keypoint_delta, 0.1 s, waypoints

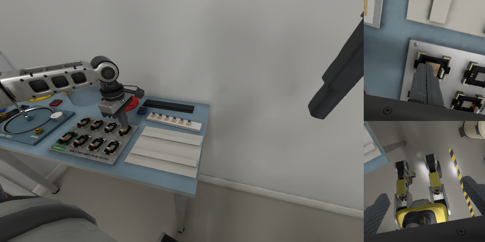R 184 74 81, 0 100 0, 91 0 -42, 110. L -216 366 391, 0 100 0, -25 0 -97, 0. Base. Head 25 42. Camera 407, 0 67 74, 100 0 0

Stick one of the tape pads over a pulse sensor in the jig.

R500500500 L499510497502500502502500502 B500500500 E499499
